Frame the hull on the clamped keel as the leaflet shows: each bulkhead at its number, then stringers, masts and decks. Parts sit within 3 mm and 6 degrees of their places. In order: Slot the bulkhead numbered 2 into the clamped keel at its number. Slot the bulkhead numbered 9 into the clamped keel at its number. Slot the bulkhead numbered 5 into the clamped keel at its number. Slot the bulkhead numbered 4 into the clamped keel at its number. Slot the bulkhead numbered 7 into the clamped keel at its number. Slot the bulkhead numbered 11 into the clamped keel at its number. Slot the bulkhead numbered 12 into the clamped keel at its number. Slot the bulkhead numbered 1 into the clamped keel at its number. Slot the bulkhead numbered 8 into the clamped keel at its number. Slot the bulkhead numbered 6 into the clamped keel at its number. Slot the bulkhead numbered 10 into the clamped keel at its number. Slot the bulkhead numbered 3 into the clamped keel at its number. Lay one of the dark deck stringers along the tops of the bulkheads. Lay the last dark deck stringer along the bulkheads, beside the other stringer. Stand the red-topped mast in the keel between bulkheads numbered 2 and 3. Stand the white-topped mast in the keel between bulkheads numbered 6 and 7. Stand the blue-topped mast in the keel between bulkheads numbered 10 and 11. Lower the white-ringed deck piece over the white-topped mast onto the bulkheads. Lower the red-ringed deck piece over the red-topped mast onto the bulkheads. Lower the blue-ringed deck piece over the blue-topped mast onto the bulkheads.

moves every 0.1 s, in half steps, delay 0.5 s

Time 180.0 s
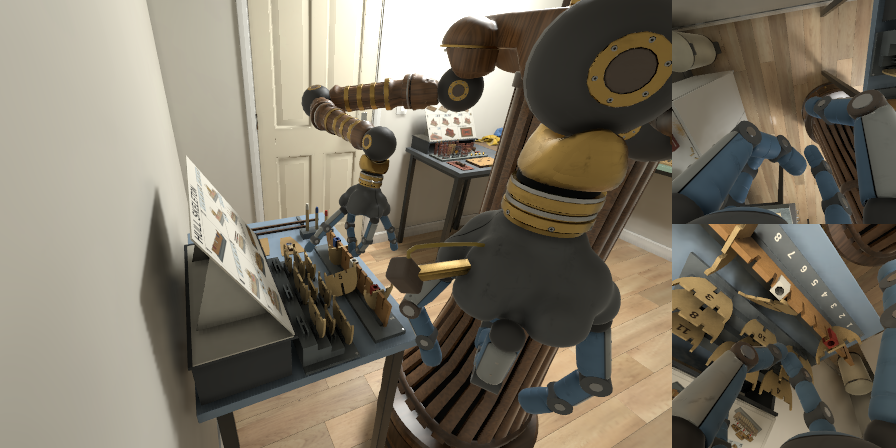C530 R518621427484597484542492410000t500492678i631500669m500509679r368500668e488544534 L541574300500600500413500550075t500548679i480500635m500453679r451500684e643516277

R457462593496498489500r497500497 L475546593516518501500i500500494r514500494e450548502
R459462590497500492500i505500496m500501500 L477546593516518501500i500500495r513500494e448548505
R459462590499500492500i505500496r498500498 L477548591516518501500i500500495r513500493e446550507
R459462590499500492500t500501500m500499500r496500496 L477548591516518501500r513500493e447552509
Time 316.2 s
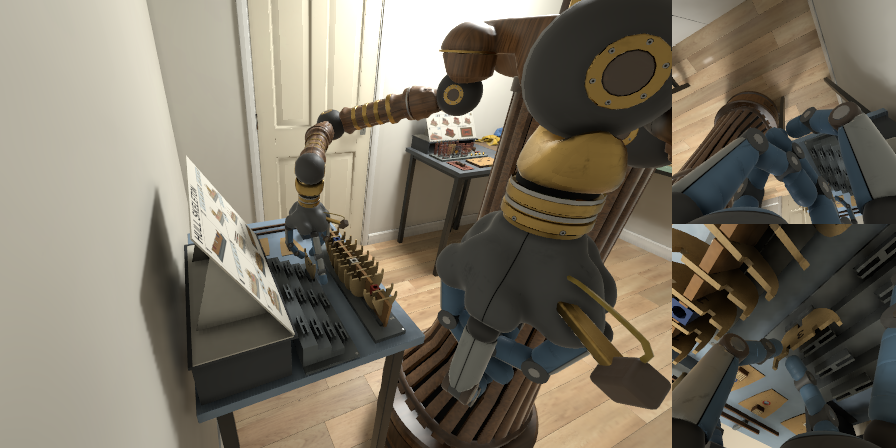C530 R484644453496599510408500461012t500484678i644500659m501516678r354500657e500566549 L542574300501600500427500431005t500517668i475500613m499493677r515500651e642520277

Rt500504500m499496500 Lt500500499
Lt500500499
Rm500495500 Lt500500498
Rt500504500m500495500
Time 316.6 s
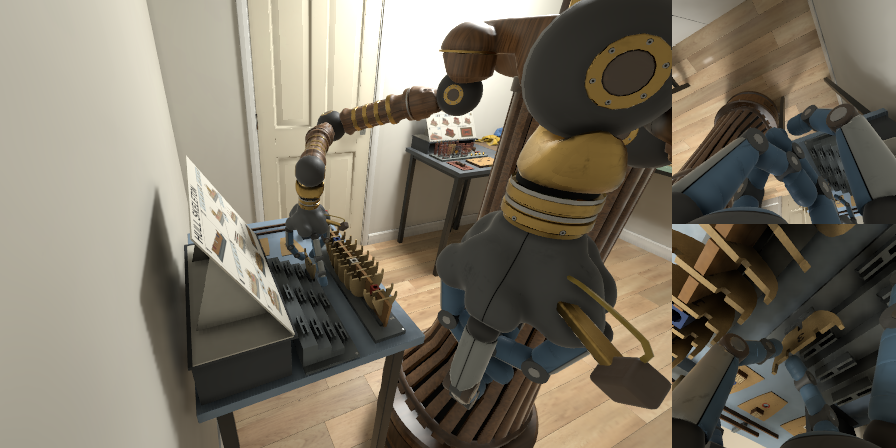C530 R484644453496599510408500461012t500484678i644500659m500516678r354500657e500567549 L542574300501600500427500431006t500518670i475500613m499493677r515500651e642520277

Rm500495500 Lt500499498
Rt500501500m500499499 Lt500498498
Rt500504497i501500499m500492495r502500502 Lt500498498
Rt500509493i498500502m500484489r507500506
Rt500514491i494500505m500478485
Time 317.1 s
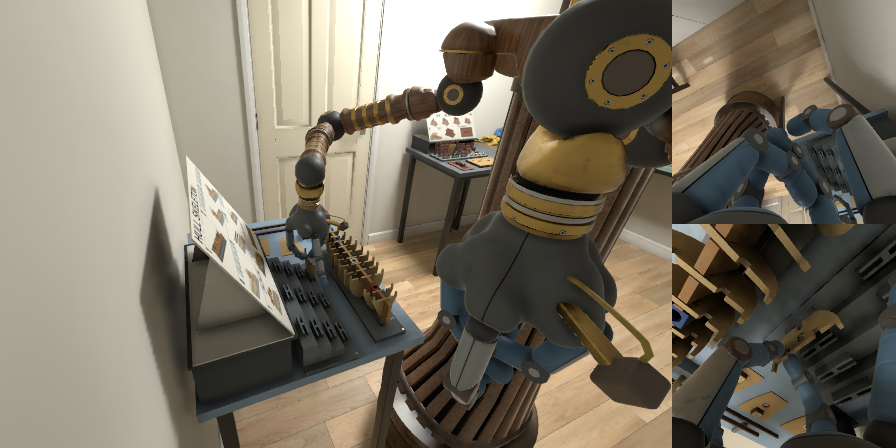C530 R484644453496599510408500461004t500488678i643500660m500512679r354500657e500567549 L542574300501600500427500431006t500518668i475500613m499493677r515500651e642520277

Ri492500507r508500506
R502482502i491500507m500480487r508500506
R504462499500498500500i493500505r508500506 Lt500501501
R514446489500488500500i495500504r508500505e482466491
